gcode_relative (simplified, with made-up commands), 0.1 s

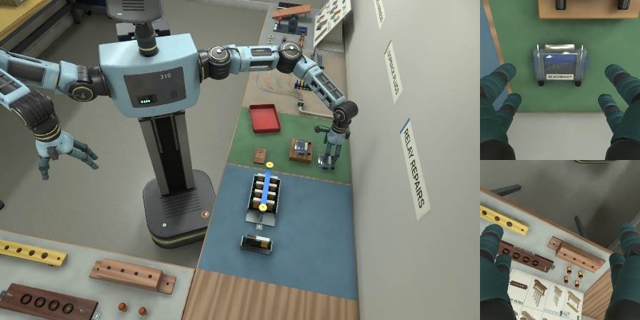R 369 -291 331, 0 0 -100, 0 100 0, 112, tips 19 -66 131, 19 66 131, -19 66 131, -19 -66 131. L 360 641 80, 1 0 -100, -87 49 -1, 90, tips 18 53 131, 19 -53 131, -19 -53 131, -19 53 131. Base. Camera 1021 -18 1051, -58 22 -78, 31 95 4

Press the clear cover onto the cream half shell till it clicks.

T2 G91 G1 X0.2 Y-0.2 Z5.2 A0.0 B0.0 C0.0 S89.0
